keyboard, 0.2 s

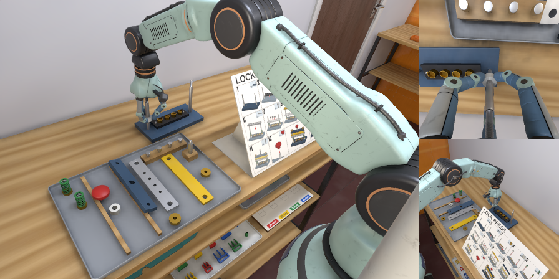R -151 542 749, 0 100 1, -98 0 -21, 21, tips 0 -17 146, 16 9 146, -16 10 146. Base. Camera 612, 6 64 77, 100 -9 0

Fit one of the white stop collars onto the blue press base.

> f11 x15
